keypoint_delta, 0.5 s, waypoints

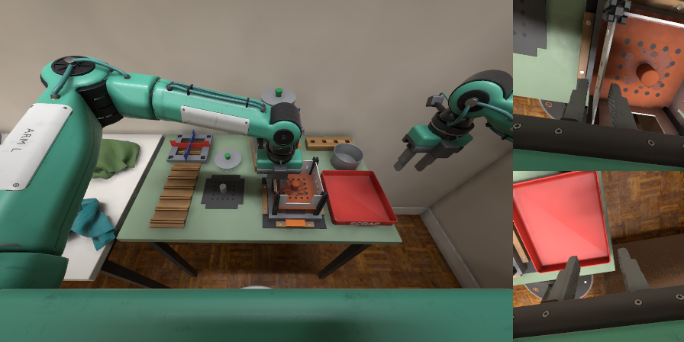R 422 389 341, 0 100 1, 100 0 -1, 48. L 56 447 323, 0 100 0, 100 0 -1, 26. Base. Head 0 50. Camera 576, 0 77 64, 100 0 0

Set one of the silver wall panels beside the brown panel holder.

R500500500 L499502499477500501526500500 B500500500
